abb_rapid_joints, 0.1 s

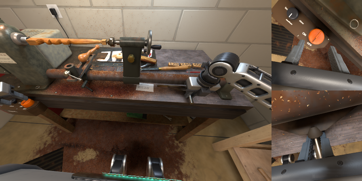R joints 51 56 -52 118 65 -96 -129, 424 -249 861, 20 0 -98, 0 -100 0, 18. L joints -37 65 48 98 -115 82 18, 332 605 863, 30 17 -94, 49 -87 0, 55. Torso joints 356. Camera 119 5 1226, 66 5 -75, 7 -100 0
T_ROB_R: MoveAbsJ [51.1,56.3,-51.9,117.8,64.5,-95.8,-128.8], vmax, fine, tool0;
T_ROB_R: g_MoveTo 17.7;
T_ROB_L: MoveAbsJ [-36.6,65.0,48.0,97.9,-114.9,81.7,18.2], vmax, fine, tool0;
T_ROB_L: g_MoveTo 55.5;
Set_torso [355.5];

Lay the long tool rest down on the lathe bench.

T_ROB_R: MoveAbsJ [52.4,54.3,-52.3,114.1,63.5,-95.5,-130.7], vmax, fine, tool0;
T_ROB_R: g_MoveTo 0.0;
T_ROB_L: MoveAbsJ [-36.6,64.9,48.1,97.9,-115.0,81.7,18.1], vmax, fine, tool0;
